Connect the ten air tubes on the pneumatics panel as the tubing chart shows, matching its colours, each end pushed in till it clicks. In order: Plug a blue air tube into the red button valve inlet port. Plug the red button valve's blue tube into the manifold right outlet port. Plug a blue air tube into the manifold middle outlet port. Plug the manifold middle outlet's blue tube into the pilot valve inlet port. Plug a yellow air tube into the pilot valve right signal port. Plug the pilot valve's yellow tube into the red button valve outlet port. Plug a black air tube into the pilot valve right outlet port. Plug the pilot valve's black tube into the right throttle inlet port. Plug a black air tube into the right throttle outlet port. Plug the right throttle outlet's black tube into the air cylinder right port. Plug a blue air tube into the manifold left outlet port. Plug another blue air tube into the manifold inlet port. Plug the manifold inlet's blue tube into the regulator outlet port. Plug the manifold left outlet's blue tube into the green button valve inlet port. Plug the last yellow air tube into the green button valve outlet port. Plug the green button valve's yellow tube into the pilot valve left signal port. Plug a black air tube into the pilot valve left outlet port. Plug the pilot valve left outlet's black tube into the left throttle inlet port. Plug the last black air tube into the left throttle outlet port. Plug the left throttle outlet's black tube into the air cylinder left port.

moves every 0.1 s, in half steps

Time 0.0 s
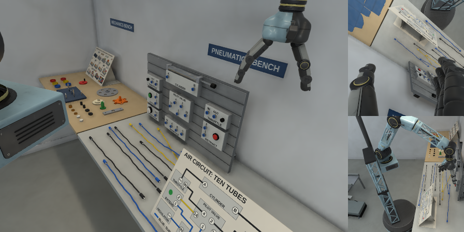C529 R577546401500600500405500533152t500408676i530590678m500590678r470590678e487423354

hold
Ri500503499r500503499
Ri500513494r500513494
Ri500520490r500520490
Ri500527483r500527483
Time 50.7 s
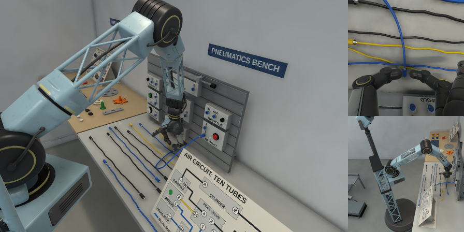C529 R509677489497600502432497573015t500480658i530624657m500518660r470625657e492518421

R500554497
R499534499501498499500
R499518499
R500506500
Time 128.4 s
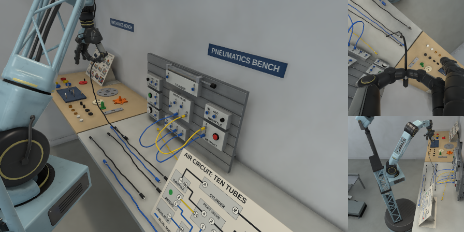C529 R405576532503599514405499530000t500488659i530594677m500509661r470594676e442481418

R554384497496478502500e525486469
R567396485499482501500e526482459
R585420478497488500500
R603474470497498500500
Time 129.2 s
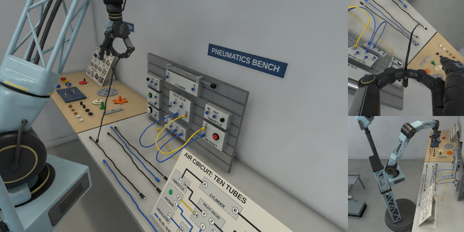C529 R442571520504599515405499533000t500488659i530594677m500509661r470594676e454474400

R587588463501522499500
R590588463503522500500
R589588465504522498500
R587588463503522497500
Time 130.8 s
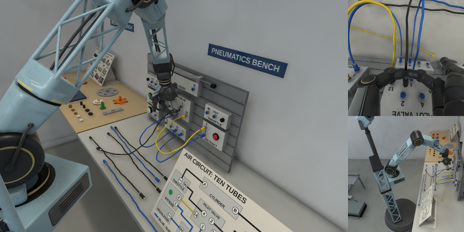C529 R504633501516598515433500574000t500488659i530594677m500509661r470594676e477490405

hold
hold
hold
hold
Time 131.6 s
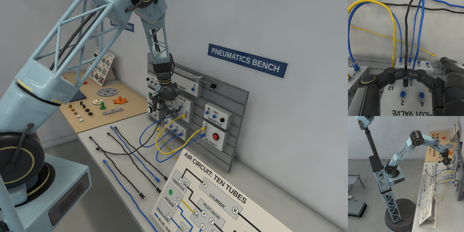C529 R504632501516598515433500574000t500488659i530594677m500509661r470594676e477490405

R507496504
R509496502
R509496502
R509494502
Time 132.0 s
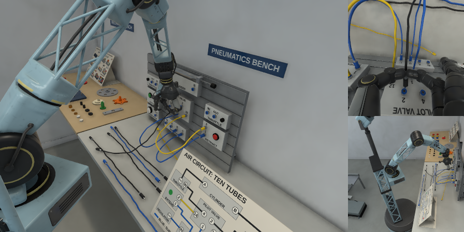C529 R506632502516598515433500574000t500488659i530594677m500509661r470594676e478490405

R509494502
R509496502
R507498504
R507500507
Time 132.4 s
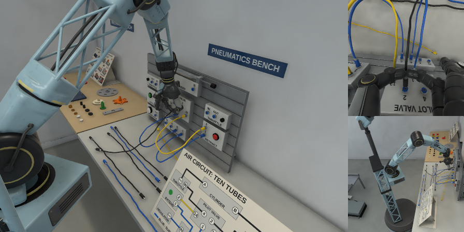C529 R508631502516598515433500574000t500488659i530594677m500509661r470594676e479491405

R507502507
R507504507
R507506507
R507504507
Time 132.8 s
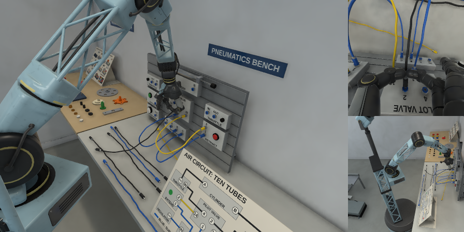C529 R509632504516598515433500574000t500488659i530594677m500509661r470594676e480492406

R509502505
R510500507
R500498500
hold
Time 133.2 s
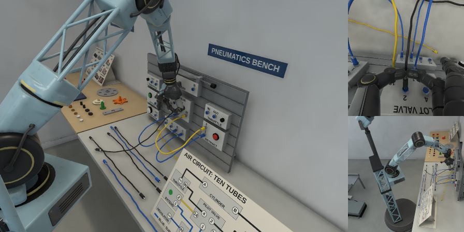C529 R510632504516598515433500574000t500488659i530594677m500509661r470594676e480493406

hold
hold
hold
hold
R503492503
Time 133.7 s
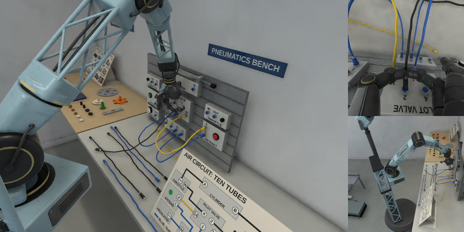C529 R510632504516598515433500574000t500488659i530594677m500509661r470594676e480493406

R503486506
R508486510
R512490514
R513492515
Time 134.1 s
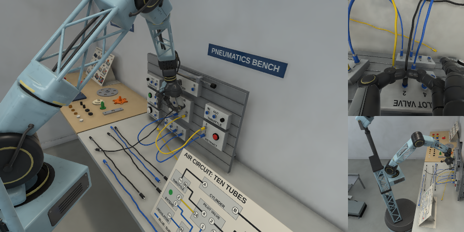C529 R510630505516598515433500574000t500488659i530594677m500509661r470594676e480493406

R515492513m500473480
R512494511t500516489i500501499m500474482r500501500
R513496509t500517488i500502499m500474481r500502500
R513498509m500473481
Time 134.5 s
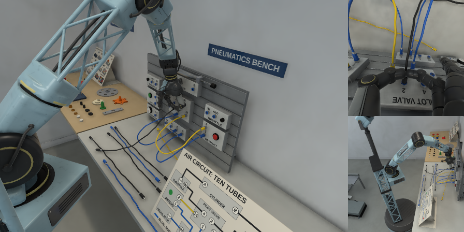C529 R511629507516598515433500574000t500488659i530595676m500509661r470595676e480493406

R515500508m500472480
Rt500518487m500472479r500499500
Ri500499500
R513500509r500499500
hold
R513500506m500472480
R507500501t500512491i500508496m500480486r500508497
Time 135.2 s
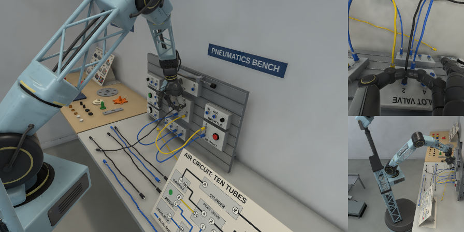C529 R511629507516598515433500574000t500488659i530595676m500509661r470595676e480493406

R500500497t500501496i500517491m500496494r500517491
R501500499t500493498i500522487m500507498r500521487
Rt500492499i500519487m500509500r500516489
Ri500514489m500509501r500514489
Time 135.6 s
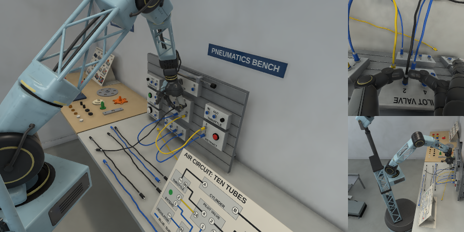C529 R511629506516598515433500574008t500483657i530617663m500514659r470616664e480493406

Rm500505501
Rt500499500m500501500
hold
R497496497r500501499
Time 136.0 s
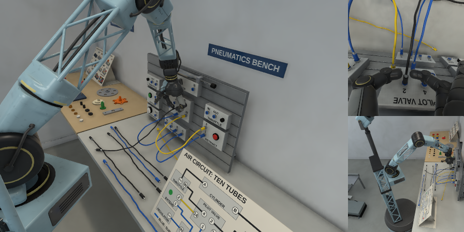C529 R511629506516598515433500574015t500480657i530625657m500518660r470624658e480493406

R484478491500496500500
R465462482500488500500
R432466471496468502500
R403480463494448503500
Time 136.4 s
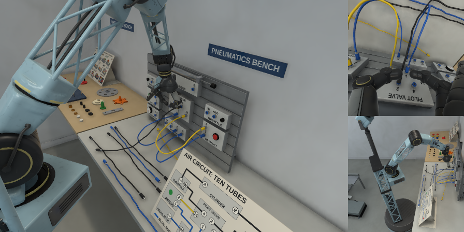C529 R500623502513598516421500561015t500480657i530625657m500518660r470624657e477487400

R395502464496438504500
R395516467495436506500
R397528468493434505500e528510485
R398536469493434505500
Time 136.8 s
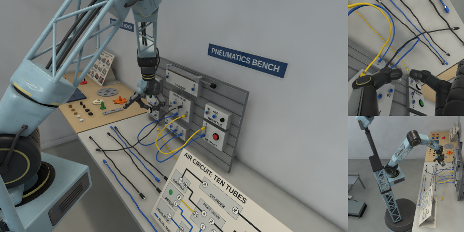C529 R480626495504599516403500523015t500480657i530625657m500518660r470624657e478485394

R398544469493434505500
R401552472492434503500
R400562474493434502500
R400568476492436500500
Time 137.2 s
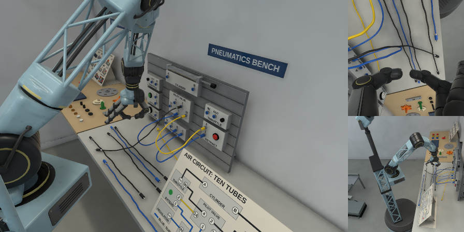C529 R455639488496599510406499467015t500480657i530625657m500518660r470624657e483491399

R397572479492436500500
R396572486493434499500
R395570491493434496500e491560581
R394566495493436496500
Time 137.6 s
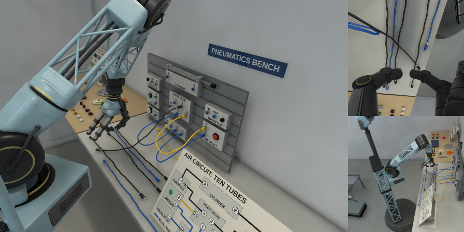C529 R432655485495600501433498426015t500480657i530625657m500518660r470624657e483502415

R390566500493436496500
R395562502496438496500
R421546501498454496500
R453526501500474497500
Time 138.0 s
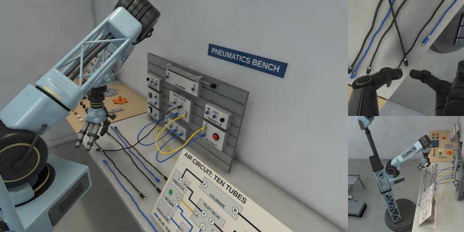C529 R413666486499600497467496406015t500480657i530625657m500518660r470624657e475514433

R479510500500488500500
R492504500500494500500
R497500500
hold
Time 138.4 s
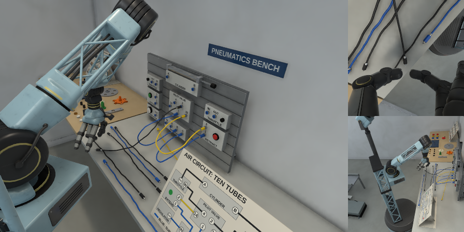C529 R411667486500600496471496404015t500480657i530625657m500518660r470624657e473516436

hold
hold
R507518498
R515540498e512528514
R523560499501502501500
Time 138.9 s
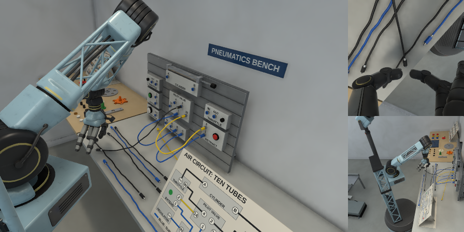C529 R412670485500600496471496404015t500480657i530625657m500518660r470624657e474519437

R527568497
R521564495
R514552497500502500500
R507534498
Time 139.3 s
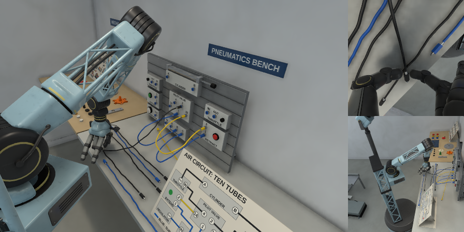C529 R417685485499600496470496405015t500480657i530625657m500518660r470624657e475527442

R503518500
hold
hold
R500500500
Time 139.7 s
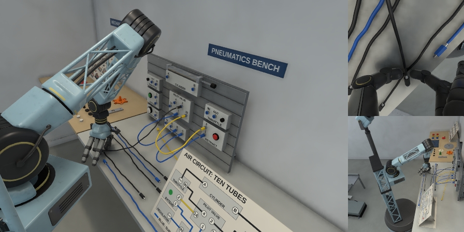C529 R418687485499600497470496405015t500480657i530625657m500518660r470624657e475529443

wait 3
R501500499
R503500500t500501500m500499500
Rt500505500m500495500
hold
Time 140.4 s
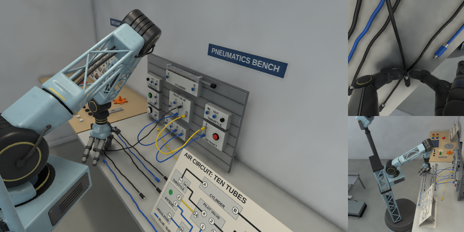C529 R418688485499600497470497405010t500482657i530625657m500516660r470624657e475529443

Rm500495500
Rt500503500m500495500
Rt500503500m500495500
Rt500504500m500495500
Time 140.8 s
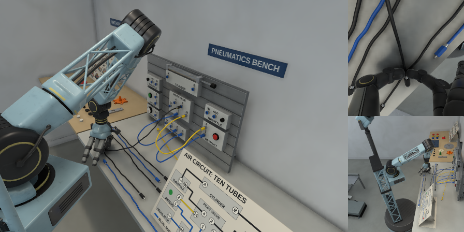C529 R418688485499600497470497405001t500486658i530625657m500510660r470624657e475529443

Rt500504500m500495500
Rt500504500m500495500
Rt500500499m500499499
Rt500507496i500497503m500488493r500497503
Rt500513491i500493506m500479486r500494505
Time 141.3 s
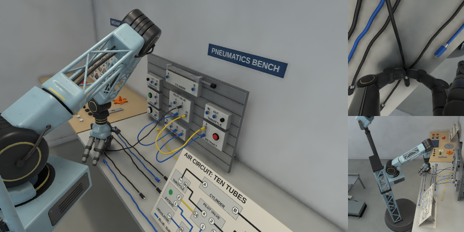C529 R418687485499600497470497405000t500486659i530625657m500509661r470624657e475529443

R500498500t500518488i500493506m500473480r500493506
R500490500i500492506m500473480r500492506
R500482500i500492506r500492506e509492490
R501472499i500492506r500492506
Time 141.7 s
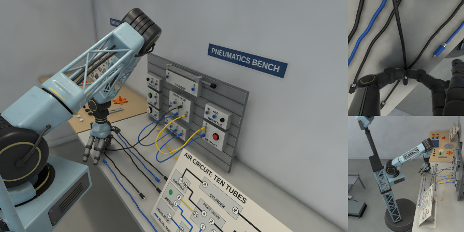C529 R418686485499600497470497405000t500488658i530615665m500508661r470615665e476528442

R501468499i500492505r500492505
R500478500i500492505r500492505
R499492499i500493504r500492505
R500500500i500492504r500492505
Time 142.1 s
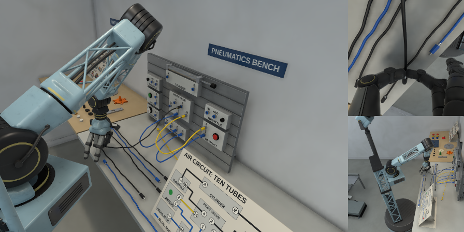C529 R418681485499600497470497405000t500488658i530605671m500508661r470605671e476524439

Rr500492504
Ri500494503r500495502
R501496499i500494503r500497501
R507476498500504500500r500497501
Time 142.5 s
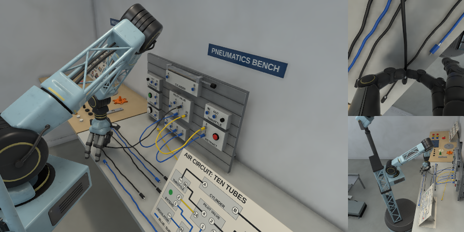C529 R418681485499600497470497405000t500488658i530597675m500508661r470597675e476524439

R515450495501510501500
R542428487502526504500i500499500
R571416475503544506500
R592416467505556507500e547424389
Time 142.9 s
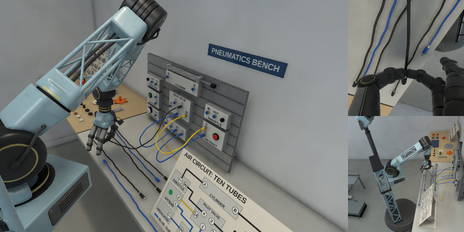C529 R427667482496600499452497412000t500488659i530594676m500508661r470595676e481511426

R599422466505562507500
R605432465505564507500
R608436468506566505500
R609438469506564505500
